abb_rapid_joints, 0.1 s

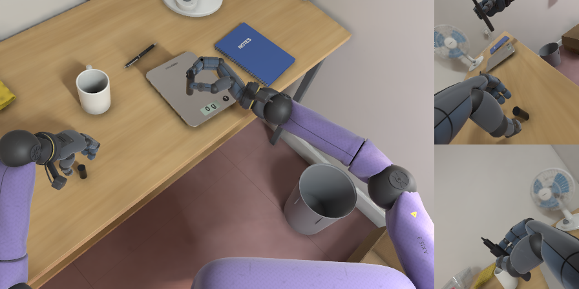R joints 110 -7 -102 49 -135 -16 -51, 686 223 221, -23 96 -13, 94 25 23, 11, tips 17 24 105, 26 51 107, 7 51 107. L joints 36 59 13 102 80 -91 -23, 532 462 71, 0 -1 -100, -83 56 -1, 43, tips 16 -11 106, 26 -69 107, 7 -69 107. Torso joints 134. Camera 96 283 948, 50 -13 -86, 1 -99 16
T_ROB_R: MoveAbsJ [110.4,-6.7,-101.6,48.6,-135.2,-16.0,-50.6], vmax, fine, tool0;
T_ROB_R: g_MoveTo 11.2;
T_ROB_R: Set_thumb [17.2,24.0,105.4];
T_ROB_R: Set_index [26.3,50.8,107.0];
T_ROB_R: Set_middle [7.2,50.8,107.0];
T_ROB_L: MoveAbsJ [35.6,59.3,13.1,102.3,80.4,-91.3,-23.5], vmax, fine, tool0;
T_ROB_L: g_MoveTo 42.5;
T_ROB_L: Set_thumb [16.4,-10.9,105.9];
T_ROB_L: Set_index [26.3,-69.0,106.6];
T_ROB_L: Set_middle [7.2,-69.0,106.6];
Set_torso [134.4];

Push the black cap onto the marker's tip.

T_ROB_R: MoveAbsJ [108.7,-6.1,-100.0,51.7,-134.6,-14.3,-51.9], vmax, fine, tool0;
T_ROB_R: g_MoveTo 0.0;
T_ROB_R: Set_thumb [20.1,50.3,95.3];
T_ROB_R: Set_index [26.3,32.1,97.5];
T_ROB_R: Set_middle [7.2,40.2,102.5];
T_ROB_L: MoveAbsJ [33.0,57.8,12.8,102.0,78.8,-89.4,-24.7], vmax, fine, tool0;
T_ROB_L: g_MoveTo 35.3;
T_ROB_L: Set_thumb [16.4,-14.9,105.9];
T_ROB_L: Set_index [26.3,-64.0,106.6];
T_ROB_L: Set_middle [7.2,-64.0,106.6];
